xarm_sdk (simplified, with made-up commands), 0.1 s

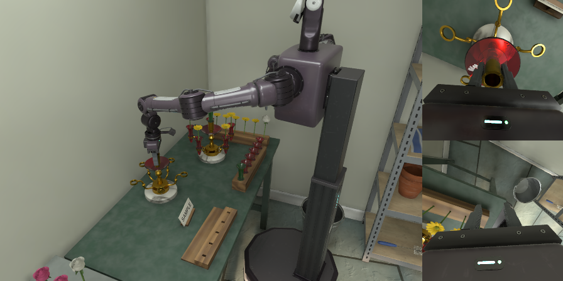R 373 -446 191, 0 0 -100, -78 -62 0, 44. L 578 366 195, 0 0 -100, -56 83 0, 34. Base. Camera -299 1187 984, 49 -71 -51, -83 -56 -3
right.set_servo_cartesian([373.3, -446.4, 190.8, 179.9, 0.1, -51.4])
right.set_gripper_position(341)
left.set_servo_cartesian([577.7, 365.8, 195.2, 179.9, -0.2, -145.9])
left.set_gripper_position(259)
base.move(0.0, 0.0, 0.0)

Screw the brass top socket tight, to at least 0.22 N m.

right.set_servo_cartesian([373.4, -446.4, 190.7, 179.9, 0.1, -51.4])
left.set_servo_cartesian([578.0, 366.0, 194.5, 179.9, -0.2, -162.9])
left.set_gripper_position(229)
